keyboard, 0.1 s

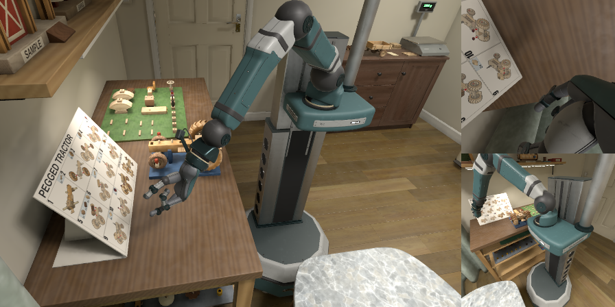R -176 523 494, -78 8 -62, 14 99 -5, 22, tips 15 25 124, 21 89 125, 6 34 76. Base. Camera 1560, 3 59 80, 100 -4 0

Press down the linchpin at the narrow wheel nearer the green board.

> x1 B -27 0 0.0
